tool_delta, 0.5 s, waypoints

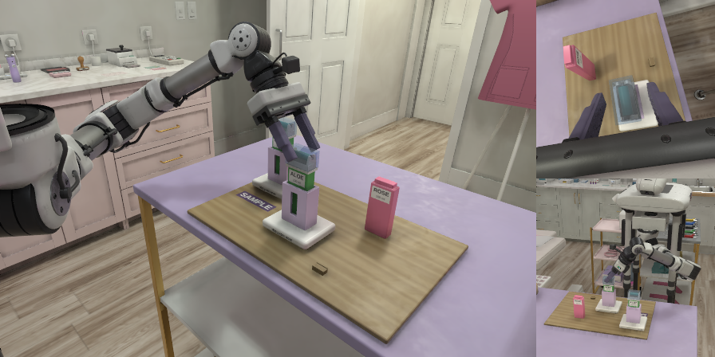R 65 262 647, 44 79 -43, -70 1 -72, 57. Camera 453, 0 45 89, 100 -1 0

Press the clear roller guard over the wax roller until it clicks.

R518539420500500500500
